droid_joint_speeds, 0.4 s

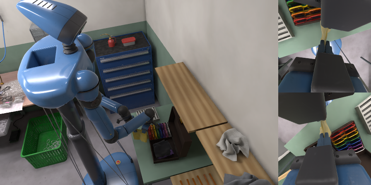R joints -23 1 92 13 -102 -127, 363 -44 158, -23 13 -96, 48 88 1, 4. L joints -51 -16 108 -8 -75 23, 301 -12 156, 28 -14 -95, -48 -88 -1, 6. Torso joints 841. Base. Camera 201 -1064 1463, 12 75 -66, 97 -24 -9

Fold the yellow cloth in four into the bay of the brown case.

[0.24, -0.18, 0.27, 0.05, 0.04, 0.33, 0.98, 0.09, 0.08, -0.02, 0.18, 0.02, -0.69, 0.92, 0.000, 0.000, 0.000, 0.000]
